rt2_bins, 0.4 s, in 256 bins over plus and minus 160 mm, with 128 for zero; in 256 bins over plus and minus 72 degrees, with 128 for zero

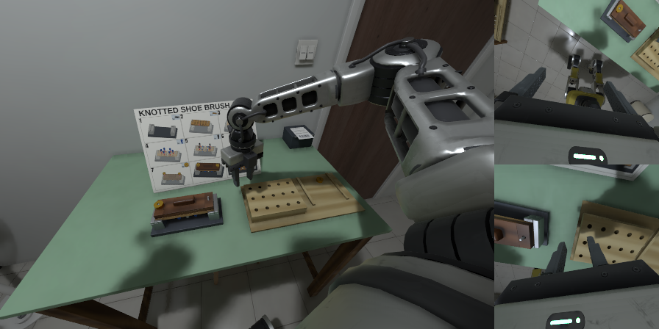R 437 -224 114, 1 0 -100, 10 -100 0, 39. L 304 156 407, 0 0 -100, 0 -100 0, 110. Base. Head -31 39. Camera 113 -44 471, 67 -40 -63, -52 -86 0

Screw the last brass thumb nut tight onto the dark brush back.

0 107 40 123 128 128 177 164 128 128 128 128 128 128 0 128 128 128 128 128
